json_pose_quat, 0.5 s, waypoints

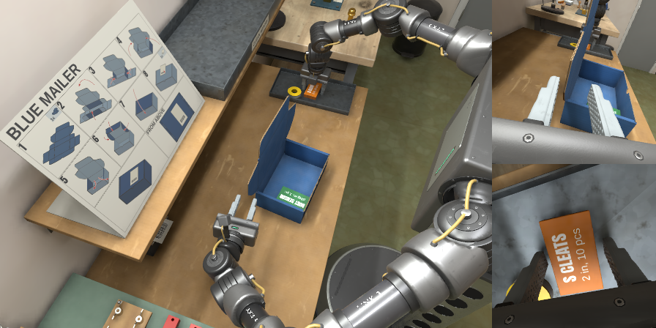R 604 -445 19, 2 -17 -98, -99 -11 0, 67. L 528 251 189, 24 -96 -14, -97 -24 0, 35. Base. Camera 269 705 1073, 29 -52 -80, -87 -50 0
{"right": {"position": [0.604, -0.445, 0.019], "rotation": [0.058, 0.742, -0.664, 0.066], "gripper": 0.067}, "left": {"position": [0.528, 0.251, 0.189], "rotation": [0.403, 0.596, -0.466, 0.516], "gripper": 0.035}, "base": [0.000, 0.000, 0.000]}

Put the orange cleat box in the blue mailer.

{"right": {"position": [0.603, -0.446, 0.019], "rotation": [0.057, 0.742, -0.665, 0.066], "gripper": 0.061}, "left": {"position": [0.528, 0.251, 0.190]}}
